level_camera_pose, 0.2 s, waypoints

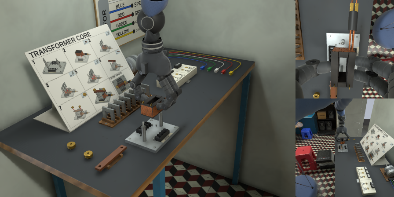R 1 455 837, 0 100 0, 82 0 -57, 39, tips 0 -35 159, 15 27 160, -15 27 160. Camera 1390, -2 46 89, 100 5 0
R500614459500600500582500443039t500500500i500500500m500500500

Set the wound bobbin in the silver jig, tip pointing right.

R499614458500600500584500446025t500507497i500495498m500494498
